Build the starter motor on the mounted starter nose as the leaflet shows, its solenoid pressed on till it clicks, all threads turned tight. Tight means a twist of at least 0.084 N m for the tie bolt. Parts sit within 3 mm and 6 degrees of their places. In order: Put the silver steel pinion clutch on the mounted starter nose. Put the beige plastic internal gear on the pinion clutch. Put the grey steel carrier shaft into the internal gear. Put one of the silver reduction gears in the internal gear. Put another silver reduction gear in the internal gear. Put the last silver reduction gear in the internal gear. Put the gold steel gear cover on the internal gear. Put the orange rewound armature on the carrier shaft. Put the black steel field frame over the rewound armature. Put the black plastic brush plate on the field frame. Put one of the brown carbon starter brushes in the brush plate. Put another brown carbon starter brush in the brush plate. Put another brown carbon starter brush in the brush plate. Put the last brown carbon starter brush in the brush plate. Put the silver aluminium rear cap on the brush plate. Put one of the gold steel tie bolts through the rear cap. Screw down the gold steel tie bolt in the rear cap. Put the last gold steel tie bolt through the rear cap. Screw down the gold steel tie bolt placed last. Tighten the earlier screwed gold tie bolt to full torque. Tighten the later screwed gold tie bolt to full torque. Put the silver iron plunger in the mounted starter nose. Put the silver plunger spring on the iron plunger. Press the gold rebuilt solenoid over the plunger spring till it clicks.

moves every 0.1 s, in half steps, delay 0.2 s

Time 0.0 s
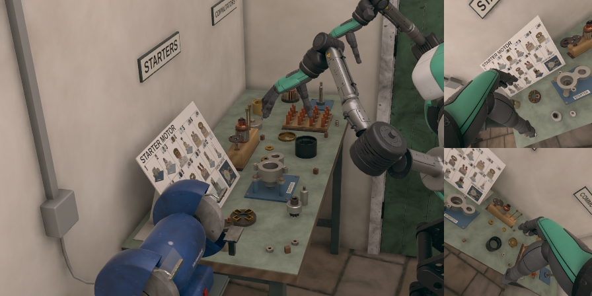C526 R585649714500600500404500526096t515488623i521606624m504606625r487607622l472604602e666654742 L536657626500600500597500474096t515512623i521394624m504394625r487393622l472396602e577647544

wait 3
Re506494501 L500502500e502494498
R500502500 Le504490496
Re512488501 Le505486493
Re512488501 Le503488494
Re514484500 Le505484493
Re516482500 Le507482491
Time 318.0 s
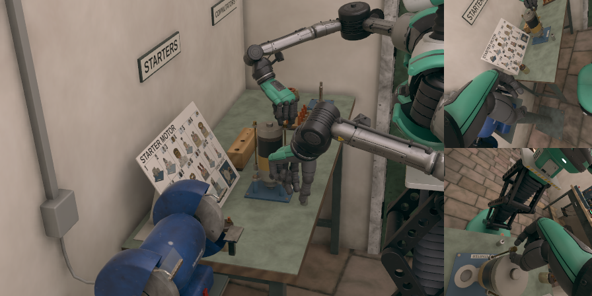C526 R536679659501600500576500436006t515532624i516562625m507543574r490540565l479539559e592614693 L530654513501600500538500408024t515473624i523433625m506434625r490459566l479461560e612621456

R500500500
hold
Rt500499500
Rt500505500i500497501
R500502500500498500500
Rt500505500i501495500
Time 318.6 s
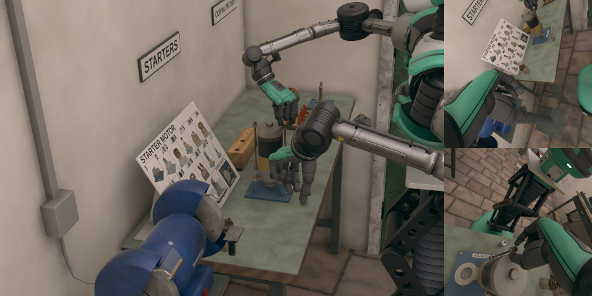C526 R536679659501600501579500438006t515532625i516562625m507543574r490540566l479539559e591613693 L531654513501600500538500408024t515473624i523433625m506434625r490459566l479461560e612621456

Rt500506500i501493500
R502502500500502498500t500501500
R502502500500508498500t500507498i501494498e502496502
R502502502500520500500t501512495i502489495m500500497r500500497l500500498e511494509 Le502494500
R500502502500536500500t501518493i502486493
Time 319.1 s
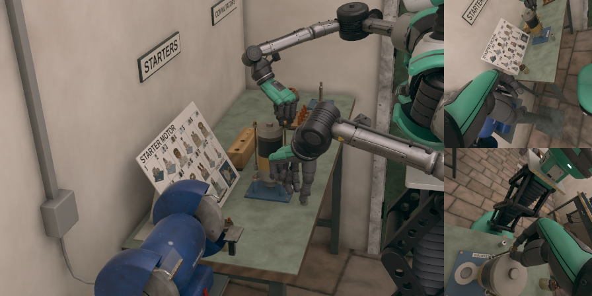C526 R536679659501600501579500438001t515535626i516557627m507543574r490540566l479539559e591613693 L531654513501600500538500408024t515473624i523433625m506434625r490459566l479461560e612621456

R500502502500552500500t502517494m500500497l501500497
R502502500498566500500i502485495m500500497r500500497
R502500500498576500500t504515495m500500497l501501497e558498534
R502500500500578500500m500500497r499500497
R500500500500578500500t505516495m500500497r499500497l500500498
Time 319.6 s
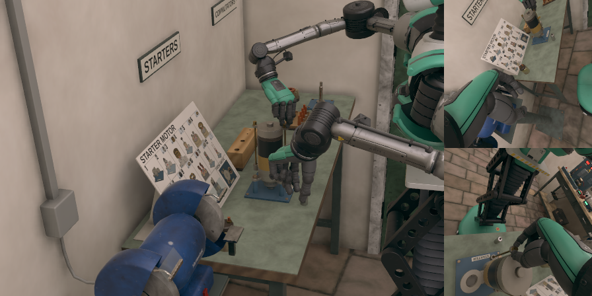C526 R537679659501600501545500411000t513537624i516557626m507543570r491540562l480539556e601613699 L531654513501600500538500408024t515473624i523433625m506434625r490459566l479461560e612621456

R500500500500578500500m500500497l500500498
R500500500500580502500m500500497r500501497l500500498e567494523
R502500500500578502500
R500500500500578502500m500501498l500501499
R500502500498578500500
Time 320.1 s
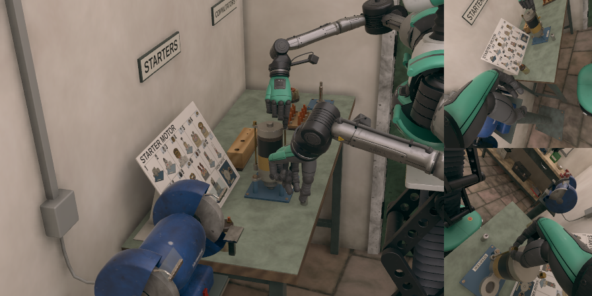C526 R536679659501600501475501403000t515536625i516557626m507544565r490540558l479540553e618612706 L530654513501600500538500408024t515473624i523433625m506434625r490459566l479461560e612620456

R500500500498574502500m500501498r500501499l500501499
R500500500500564500500e535490504 Le498500500
R500500500500548500500
R498500500500532500500r499502499l500501499
R498500500500518500500
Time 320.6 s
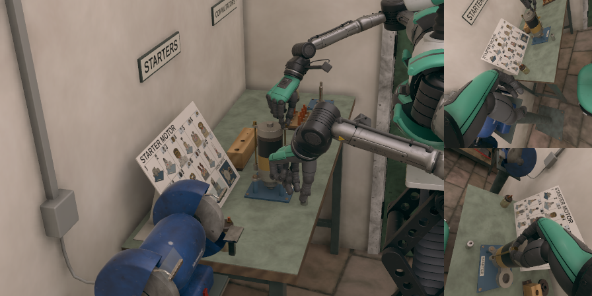C526 R536679659501600500422501437000t515536625i516557626m507545563r490542556l478541551e629611707 L531654513501600500538500408024t515473624i523433625m506434625r490459566l479461560e612620456

hold
hold
R500500500500506500500
R500500500500514500500t504524490i504479490r500500501l500500501
R500500500500526500500t505529487i505474487
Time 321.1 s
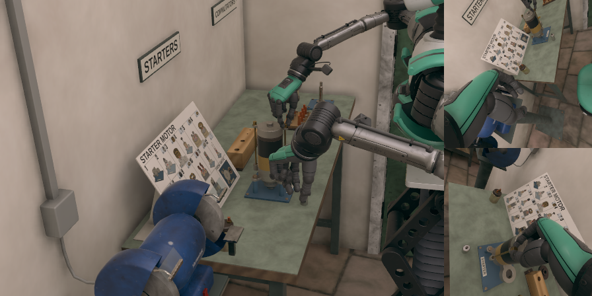C526 R536679659501600500415501447000t515536625i516557626m507545563r490543556l478542550e630611707 L531654513501600500538500408024t515473624i523433625m506434625r490459566l479461560e612620456

R500500500500534500500t505530487i505473487
R500500500500540500500i505473487l501500500
R500500500500540500500r500500499
R500500500500540500500
R498500500500540500500
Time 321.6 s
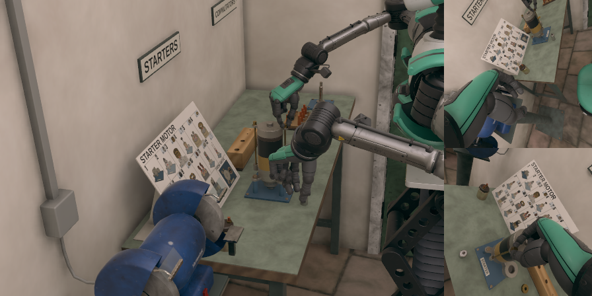C526 R536679659501600500404500472000t515537625i516556626m507545563r490543557l478542551e631611708 L531654513501600500538500408024t515473624i523433625m506434625r490459566l479461560e612620456

R498500502500540500500e482492498 Le500500498
R498500502502540500500
R498500502502532500500
R498500502500520498500
R498500502500510498500
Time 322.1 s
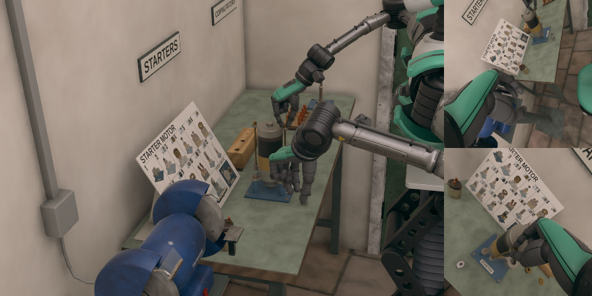C526 R536679659500600501400500508000t515537625i516556626m507545563r490543556l478542551e627610707 L531654512501600500538500408024t515473624i523433625m506434625r490459566l479461560e612620456

R500500502500504500500
Rt507530486
hold
hold
R498500502500506500500
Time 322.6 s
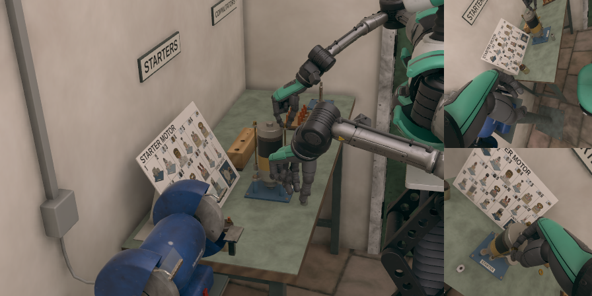C526 R536679659500600500401500514000t515536625i516556625m507545563r490543556l478542551e626610707 L531654513501600500538500408024t515473624i523433625m506434625r490459566l479461560e612620456

R498500502500516500500
R500500500500528500500
R500502500500536498500
R500502500500540498500
R500502502500540500500
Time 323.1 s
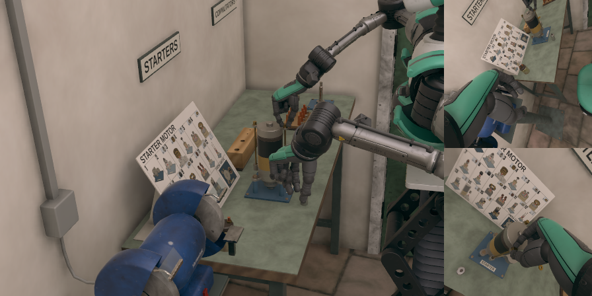C526 R536679659500600500404500528000t515537625i516556626m507545563r490543556l478542551e623610706 L531654513500600500538500408024t515473624i523433625m506434625r490459566l479461560e612620456

R500502500502540500500
R500502500502540498500
R498502502500542498500e456490487
R500502502500540498500
R500502502500530500500
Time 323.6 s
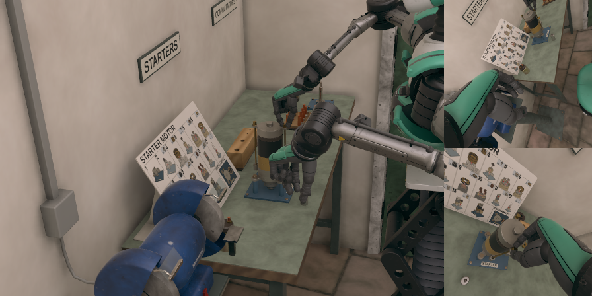C526 R536679659500600501421499561000t515536625i516556626m507545563r490543556l478542551e612609704 L531654513500600500538500408024t515473624i523433625m506434625r490459566l479461560e612620456

R500502502500520500500
R500502502500512498500
R500500502500504498500
hold
hold
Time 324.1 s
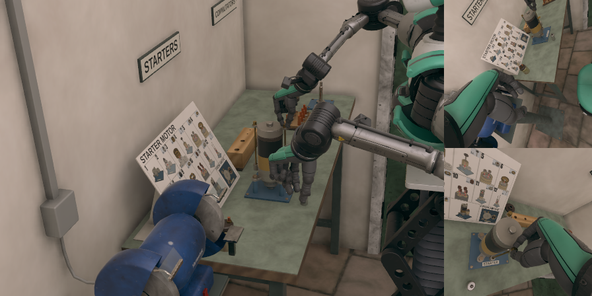C526 R536679659500600500435499576000t515536625i516556625m507545563r490543556l478542551e608609702 L531654512501600500538500408024t515473624i523433625m506434625r490459566l479461560e612620456

R500502502500506500500
R500502500500514500500
R500502500500526498500
R500502502500534498500
R500502502500538500500
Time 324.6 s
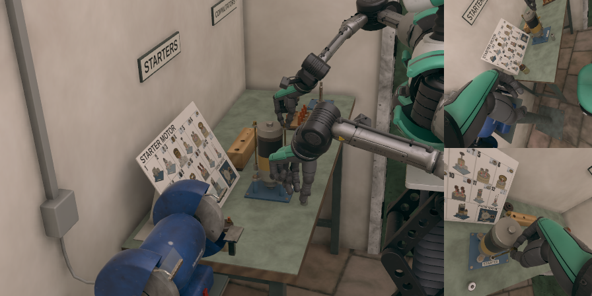C526 R536679659500600501440499580000t515536625i516556625m507545563r490543556l478542551e605609701 L531654512500600500538500408024t515473624i523433625m506434625r490459566l479461560e612620456

R500502502500540500500e466500480
R500502502500540498500t508531486i505475487
R500502502500540498500
R502502502500540500500
R502500502500538500500t511531486i504475488
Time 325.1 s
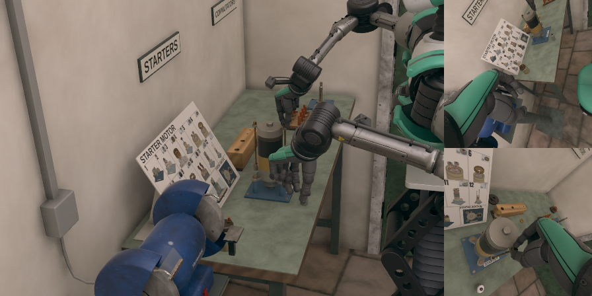C526 R536679659500600501471499596000t513536625i517555625m507545563r490543556l478542551e597609696 L530654512501600500538500408024t515473624i523433625m506434625r490459566l479461560e612620456

R502500502500528500500
R502500502500520500500
hold
Rt512531486
hold
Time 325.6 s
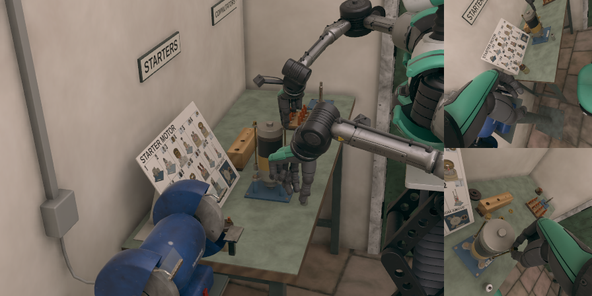C526 R536679659500600501497499600000t513536624i517556625m507545563r490543556l478542551e593611694 L530654512501600500538500408024t515473624i523433625m506434625r490459566l479461560e612620456

hold
R500500502500496500500t506516495i501486495
R500500500500492500500t499500500i500499500
R500500500500488500500t499499500i500501500
R500500502500484500500t500499500i501501500e506490503
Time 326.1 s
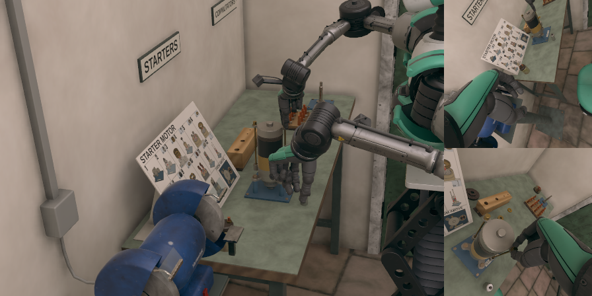C526 R536679659500600501495499600000t513536625i517556626m507545563r490543556l478542551e593611694 L530654512501600500538500408024t515473624i523433625m506434625r490459566l479461560e612620456

R500500502500476500500t500498499i500502499
R500500500500462500500t501498500i500503500
R498500500500442500500t501496500i499506500m500499504r500499504l501498502
R498500500498424500500t502498500i499506500m500499503l500499503
R496500500498410500500i498506500m500499507r500498507l501498506e578492536
